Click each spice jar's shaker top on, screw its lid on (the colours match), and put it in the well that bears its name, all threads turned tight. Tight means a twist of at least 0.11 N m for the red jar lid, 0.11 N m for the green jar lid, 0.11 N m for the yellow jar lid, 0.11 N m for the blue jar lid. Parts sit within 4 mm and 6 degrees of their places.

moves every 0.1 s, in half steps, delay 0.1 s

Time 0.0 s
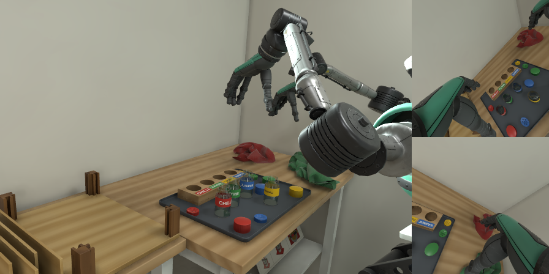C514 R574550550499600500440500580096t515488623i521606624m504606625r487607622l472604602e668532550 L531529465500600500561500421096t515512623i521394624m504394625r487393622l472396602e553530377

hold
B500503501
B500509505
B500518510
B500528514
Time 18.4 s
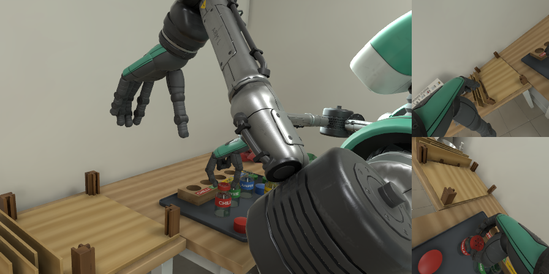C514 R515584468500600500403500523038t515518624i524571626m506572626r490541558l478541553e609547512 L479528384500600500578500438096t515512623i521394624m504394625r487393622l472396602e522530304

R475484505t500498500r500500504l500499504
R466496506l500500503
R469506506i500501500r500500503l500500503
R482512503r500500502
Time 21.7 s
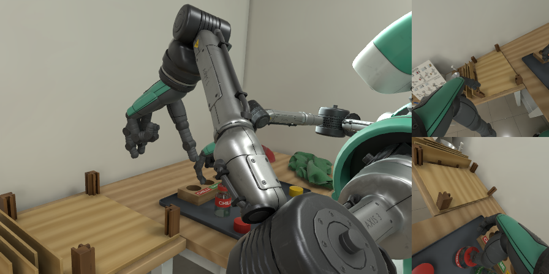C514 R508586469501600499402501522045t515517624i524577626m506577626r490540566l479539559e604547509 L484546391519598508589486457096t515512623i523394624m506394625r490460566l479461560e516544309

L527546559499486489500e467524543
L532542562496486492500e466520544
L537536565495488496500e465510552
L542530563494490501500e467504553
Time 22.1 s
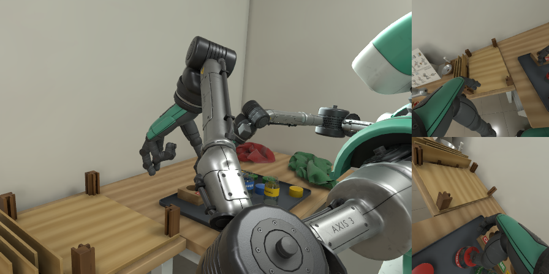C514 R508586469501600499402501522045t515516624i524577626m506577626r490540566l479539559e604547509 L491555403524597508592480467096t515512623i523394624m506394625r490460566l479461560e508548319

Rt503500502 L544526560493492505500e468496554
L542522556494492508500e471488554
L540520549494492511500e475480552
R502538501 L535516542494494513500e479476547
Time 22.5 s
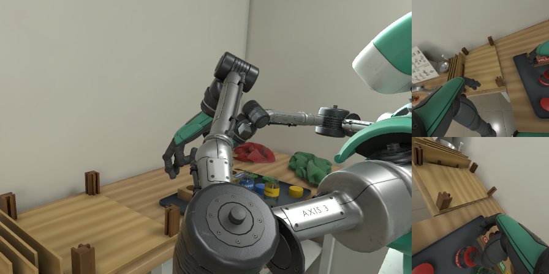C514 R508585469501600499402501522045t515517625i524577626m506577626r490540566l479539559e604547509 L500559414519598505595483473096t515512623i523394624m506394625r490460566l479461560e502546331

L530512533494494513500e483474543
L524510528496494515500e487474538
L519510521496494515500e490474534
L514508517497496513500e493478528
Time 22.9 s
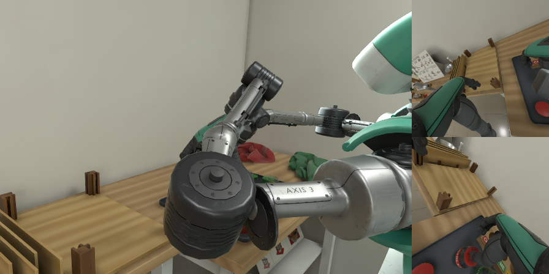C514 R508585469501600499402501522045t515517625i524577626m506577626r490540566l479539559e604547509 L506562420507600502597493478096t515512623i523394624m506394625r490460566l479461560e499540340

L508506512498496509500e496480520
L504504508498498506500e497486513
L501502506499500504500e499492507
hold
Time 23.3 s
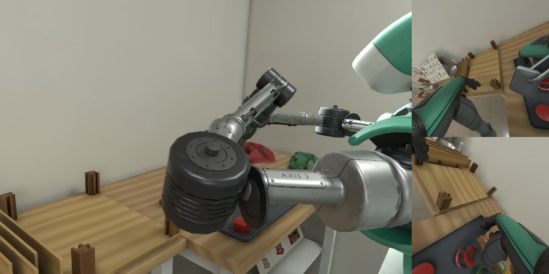C514 R508585469501600499402501522045t515517625i524577626m506577626r490540566l479539559e604547509 L509562422500600500598500481096t515512623i523394624m506394625r490460566l479461560e498537343

hold
Rt503499500
hold
hold
hold
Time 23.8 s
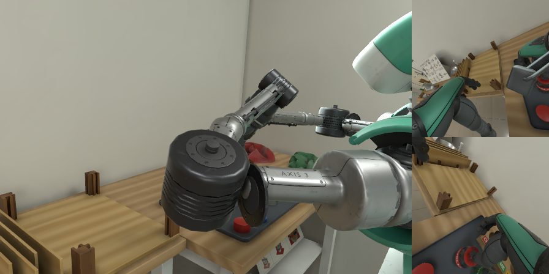C514 R508586469501600499402501522045t515517624i524577626m506577626r490540566l479539559e604547509 L509562422500600500598500481096t515512623i523394624m506394625r490460566l479461560e498537343

L495502503
L492504504
hold
L495502503
hold
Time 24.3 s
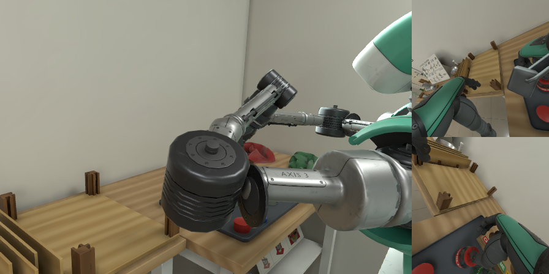C514 R508586469501600499402501522045t515517624i524577626m506577626r490540566l479539559e604547509 L508563422500600500598500481096t515512623i523394624m506394625r490460566l479461560e498537343

hold
R502510501t503499502 Lt500495501i500508501m500505500
R503480505503502503500 Lt500490501i500514501m500511500
R510432516502508504500 Lt500489501i501514501m500512500
R524390528502514504500t499500500 Lt500488500i501504500m500512500
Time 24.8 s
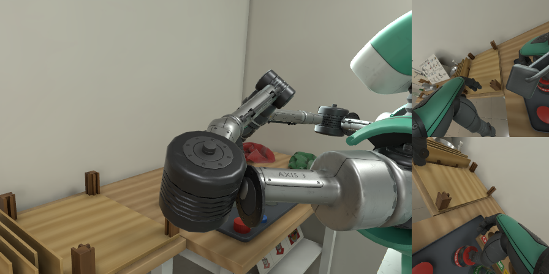C514 R509579470501600500403501524046t518516626i524577626m506577626r490540566l479539559e605544510 L507563423500600500598500481082t515503624i523408626m506404625r490460566l479461560e498537343

R532376534500516503500t498501499 Lt500495500i500504500m500505500
R530378535502516501500 Lt500495500m500505500
R529382537500518500500t498501499 Lt500487500i499507500m500506499r500500499l500499498
R528384539501518498500 Lt500498500i500501500m500502500l500500499
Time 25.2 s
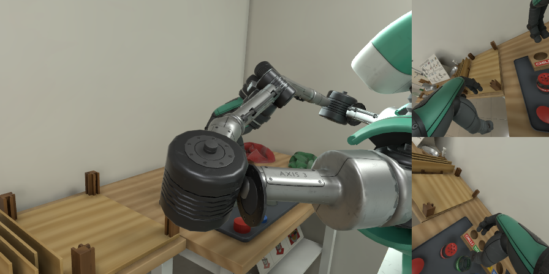C514 R516553478499600500407500536045t516517625i524577626m506577626r490540566l479539559e609532511 L508563422500600500598500481066t515494624i523412626m506412625r490460566l479461560e498537343

R529382537501516498500
R530382535500516500500
R532382537500516500500 Lr500500501
R531382538501516498500
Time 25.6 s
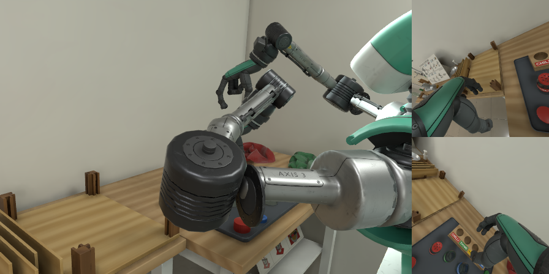C514 R522527486499600500412500548045t515517624i524577626m506577626r490540566l479539559e611520509 L508563422500600500598500481068t515495624i524412626m506412625r490460566l478461559e498537343

R529382537501516498500e508432475
R528386536500516500500e515420469
R529392534500514500500e515426466
R526404532500514500500e512436463
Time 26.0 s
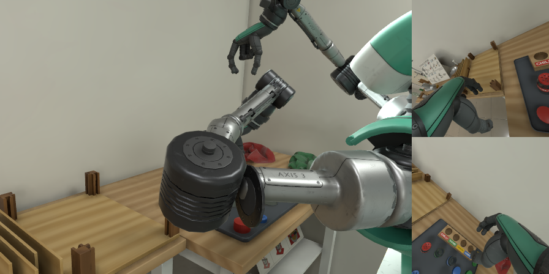C514 R528502494500600500418500557045t515517624i524577626m506577626r490540566l479539559e613505503 L508563422500600500598500481068t515495624i524412626m506412625r490460566l478461559e498537343

R519430524500510500500e508448468
R511452515500506500500e505466475 L500504503
R506476508 L510518513500494500500e497488516
R500494503 L523538529500490497500e497476539
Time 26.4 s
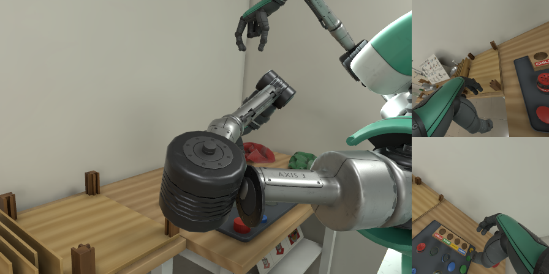C514 R532490498500600499421500562045t515517624i524577626m506577626r490540566l479539559e614497498 L509564423500600500598500482068t515495624i524412626m506412625r490460566l478461559e498536344

R500500503 L537560546500484497500e495468566
L547580559500480500500e497458591
L550588565500478500500e506452609
L550586562500476500500e517452615
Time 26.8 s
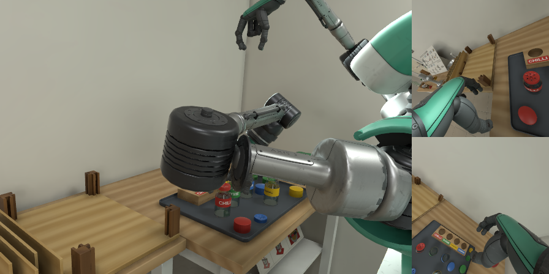C514 R532490498500600500421500562045t515517624i524577626m506577626r490540566l479539559e614497498 L518580436500600500600500496068t515495624i524412626m506412625r490460566l478461559e498528363

L547580557500478500500e528458614
L542568550501482498500e531476598
R501500498500502500500 L532552537501486498500e524504574
L521536525500490500500e511516546
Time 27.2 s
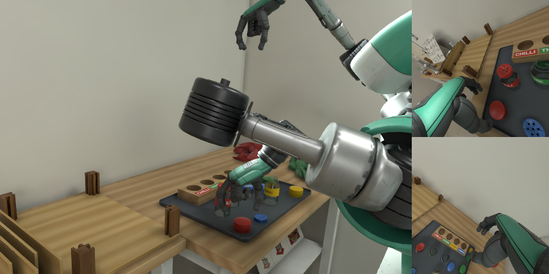C514 R532490498500600500422500562045t515517624i524577626m506577626r490540566l479539559e614497498 L526595447500600500599500511068t515495624i524412626m506412625r490460566l478461559e504523384

L511518512e506510524
R498500499 L503506503
hold
hold
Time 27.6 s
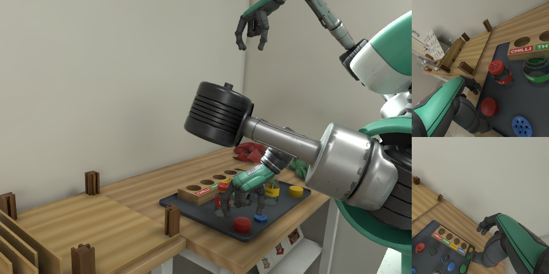C514 R531490498500600500422500562045t515517624i524577626m506577626r490540566l479539559e614497498 L527598448500600500599500513068t515495624i524412626m506412625r490460566l478461559e505524387

hold
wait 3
L501498498
L504496498
hold
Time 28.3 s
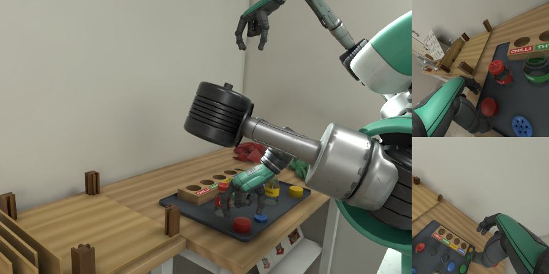C514 R532490498500600500422500562045t515517624i524577626m506577626r490540566l479539559e614497498 L528598448500600500599500512068t515495624i524412626m506412625r490460566l478461559e504524387

hold
L502522501t500498500m501501500
L500542503t500493500i500506500m501507500
L500540503t500488500i500511500m500512500
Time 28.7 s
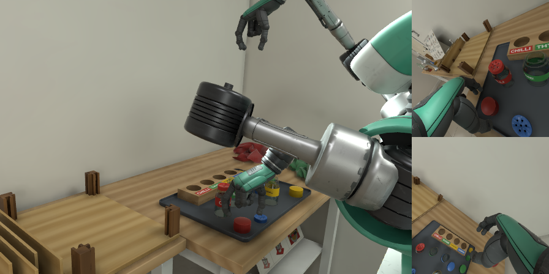C514 R532490498500600500422500562045t515517624i524577626m506577626r490540566l479539559e614497498 L528601448500600499599500512067t515494624i524412626m506412625r490460566l478461559e505527389

L502526501t500488500i500511500m500512500
L501514498t500489500i500512500m500512500
L500506500t500490500i500512500m500512500
L500502500501498498500t500502500i500502500m500501500
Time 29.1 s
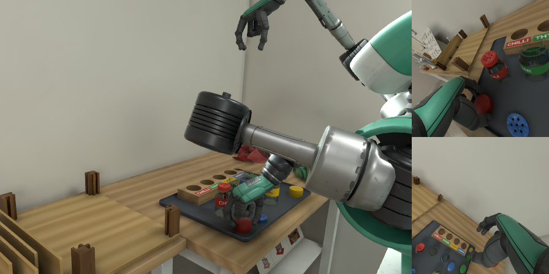C514 R532490498500600500422500562045t515517624i524577626m506577626r490540566l479539559e614497498 L528606448500600499599500512041t515482625i524426626m507426626r490460566l478461559e505529390

L500498500501496498500t501490498i499502499m500503498r500500498l501500499
L500478500500488500500t502478495i499506498m499507497r500500497l501499498e505488504
L499450502499474502500t502471492i499511497m499512495l501500497e512460507
Re500500500 L491422511499448502500t502474493i499512497r500500497l501500497e532428521
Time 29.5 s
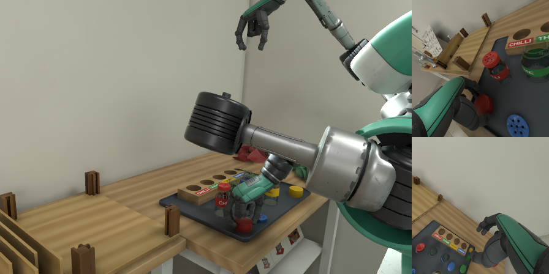C514 R531490498500600500422500562045t515517624i524577626m506577626r490540566l479539559e614497498 L528602448500600500598500519038t516480624i523427625m506427625r490460564l479461558e506525390

L484404523499424502500t501472492i499515496m500516495r500500497l500500498e550410531
L477402541499414502500r500500497l500500498e561420540
L467414556498414499500r500500497l500500498e569440552
L458444569500422500500i498514497r500500497l500499498e559486564
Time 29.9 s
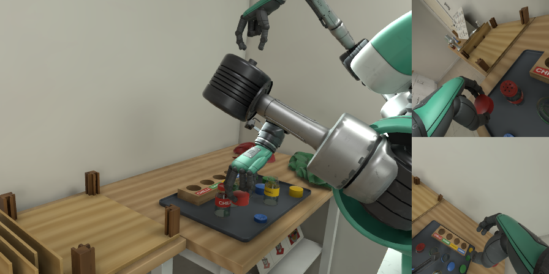C514 R532490498500600500422500562045t515517624i524577626m506577626r490540566l479539559e614497498 L524583455500600500573500568037t515480624i524428625m506427625r490460561l479461555e518509399

L459472572502432501500e533540564
L469504550500448500500r500499498l500499498e508570550
L481522526500466500500
L492520509502484501500
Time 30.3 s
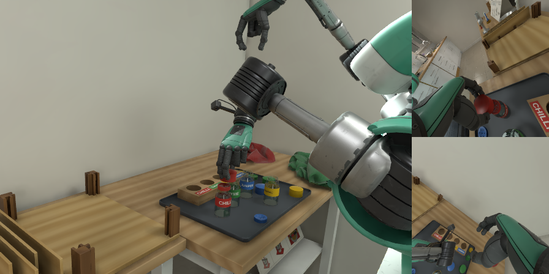C514 R532490498500600500422500562045t515517624i524577626m506577626r490540566l479539559e614497498 L517579467501600500535500594037t515480624i524428625m506427625r491459558l479460552e523519410

L499508502502494501500r499499499l500499499
hold
hold
Lr500499499
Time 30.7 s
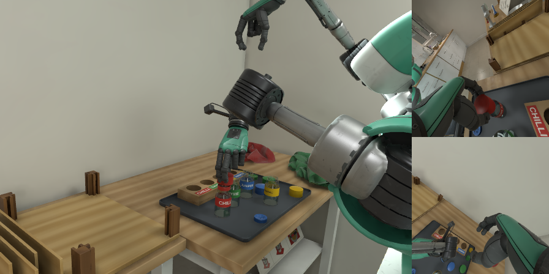C514 R532490498500600500422500562045t515517624i524577626m506577626r490540566l479539559e614497498 L516580468500600500531500595037t515480624i524428625m506427625r490459557l478459551e523520411

hold
hold
hold
L498510499
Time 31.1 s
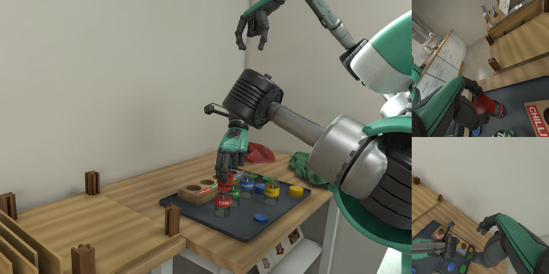C514 R532490498500600500422500562045t515517624i524577626m506577626r490540566l479539559e614497498 L516580468500600500531500595037t515480624i524428625m506427625r490458556l478459551e523520411

L497520497
L498524499e490522497
L498522499e490524500
L500520500e494518501
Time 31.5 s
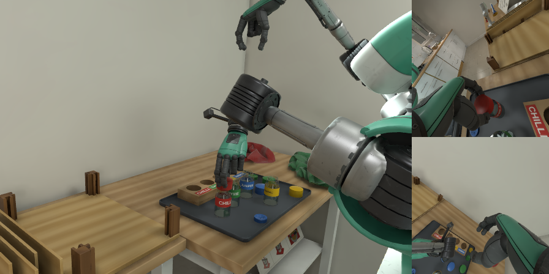C514 R531491498500600500422500562045t515517624i524577626m506577626r490540566l479539559e614497498 L515585468500600500531500595037t515480624i524428625m506427625r490458556l478459551e521524411

L501514498e494516501
L501508498
hold
hold
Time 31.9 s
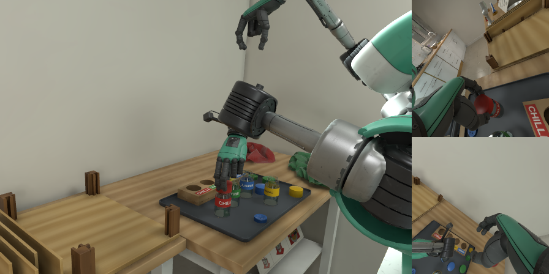C514 R532490498500600500422500562045t515517624i524577626m506577626r490540566l479539559e614497498 L515586468500600500531500595037t515480624i524428625m506427625r490458556l478459551e520525410

hold
L500508500500506500500t503468490i498515496m499517494r500499499
L500510500500542500500t503466489i498517496m499518494
L500512500501580498500t503465489
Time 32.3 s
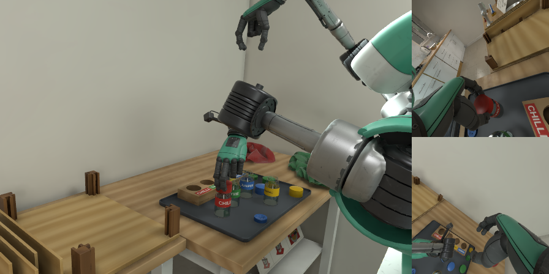C514 R532490498500600500422500562045t515517624i524577626m506577626r490540566l479539559e614497498 L515587468500600501542500591037t515480624i524428625m505427625r490457556l478459551e520524409

L500514500498600499500
L499516502498604499500
L499516502498604499500t503465488
L499516502498604499500
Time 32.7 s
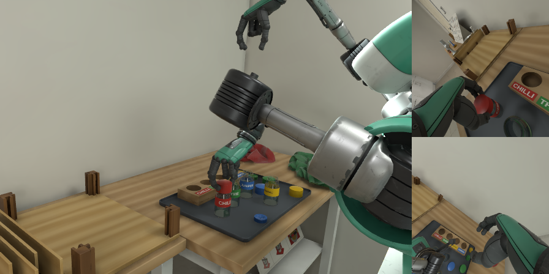C514 R532490498500600500422500562045t515517624i524577626m506577626r490540566l479539559e614497498 L515587468500600501596500529037t515480624i524428625m505427625r490457556l478459551e513519400

L499516502498604499500
L499516502498606499500
L499518502498606499500
L502518501498604499500
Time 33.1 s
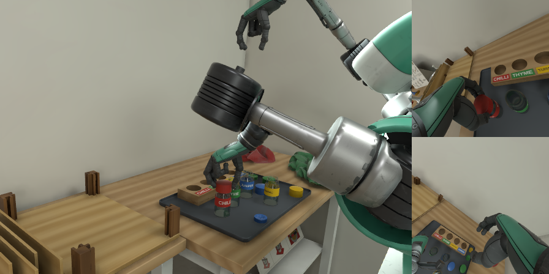C514 R532490498500600500422500562045t515517624i524577626m506577626r490540566l479539559e614497498 L515587468500600500593500463037t515480624i524428625m505428625r490457556l478459551e505517383

L502518501500604497500
L502518501501604498500
L502520501500604500500
L503520503498604499500
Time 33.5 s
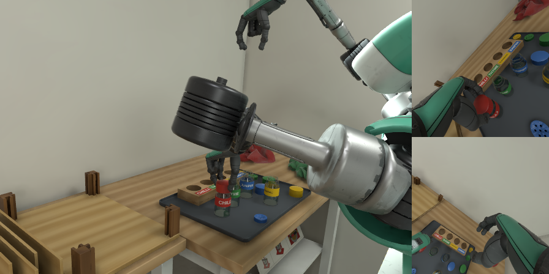C514 R532490497500600500422500562045t515517624i524577626m506577626r490540566l479539559e614497498 L515587469500600499541500409037t515480624i524429625m505428625r490457556l478459551e499523367

L502520501498604499500
L502520501500604497500
L502520501500604497500
L500520500500604497500
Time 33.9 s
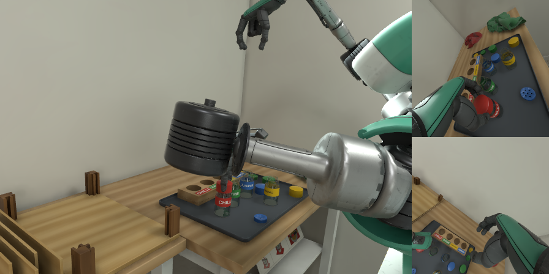C514 R532490497500600500422500562045t515517624i524577626m506577626r490540566l479539559e614497498 L515587469499600499467499406037t515480624i524429625m505428625r490457556l478459551e497532365

L502520501500604497500
L502522501500606497500
L503522500498606499500
L503522500498606499500
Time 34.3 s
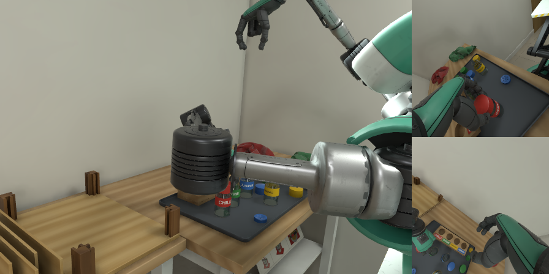C514 R532490497500600500422500562045t515517624i524577626m506577626r490540566l479539559e614497498 L516588468499600500407499464037t516481624i524429625m505429625r490457556l478459551e499541379

L504520501498606499500
L503520500498604499500
L502520501497604500500
L502520501497606500500
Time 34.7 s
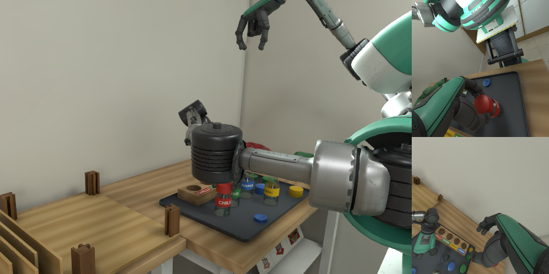C514 R532490498500600500422500562045t515517624i524577626m506577626r490540566l479539559e614497498 L516588468499600501405499530037t516481624i524429625m505429625r490457556l478459551e508543399

L503520500497604500500
L503520500497574500500
L502518501498532499500
L500518500498508499500
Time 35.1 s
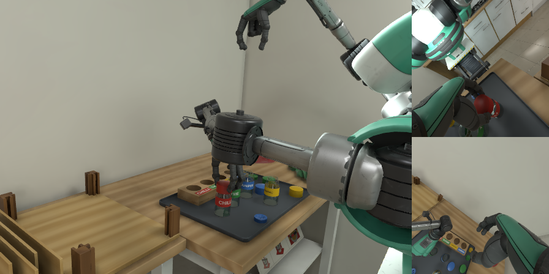C514 R532490498500600500422500562045t515517624i524577626m506577626r490540566l479539559e614497498 L516588468499600501432499573037t517481624i524429625m505429625r490457556l478459551e516538408

hold
Le502496504
Lt501468490i498515496m500515495
L502512501t500485497i499507498m500507498
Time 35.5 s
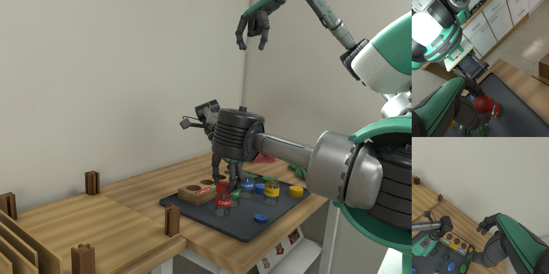C514 R532490498500600500422500562045t515517624i524577626m506577626r490540566l479539559e614497498 L516588468499600501432499574037t517481624i524429625m505429625r490457556l478459551e516537409

L502504501498500499500t500501500i500500501m500501500e503494503
L502500501i500499500m500499500e504488501
L502496501498498499500t500501500i500498500m500498500
L500494500500486500500t500501500i500498500m500497500
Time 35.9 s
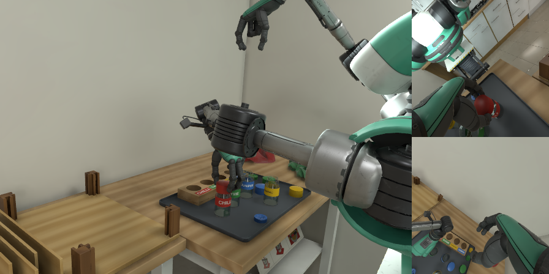C514 R531490498500600500422500562045t515517624i524577626m506577626r490540566l479539559e614497498 L516587468500600500432500573042t517484624i524427625m505427625r490457556l478459551e517535409

L499492502500470500500t500503500i500496500m500496500
L499492502500440500500t499507500i500491500m500491500r500502504l500500503
L500494500500408500500t498508500i500490500m501490500l500501503e450498435
L498496499500392500500i500492500r500502507l501502506
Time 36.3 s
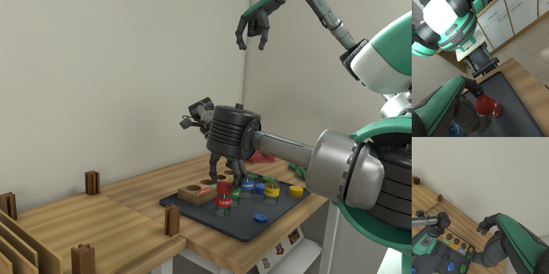C514 R532490498500600500422500562045t515517624i524577626m506577626r490540566l479539559e614497498 L516586469499600500407499538056t516490624i524419625m505418625r490459559l478459553e511535402

L500496497503388500500t499502500l500501503e440488396
L503498497503386500500r500500504l500500503
L503498497501386498500r500500502l500500502e463474391
L501500498501386498500r500500502
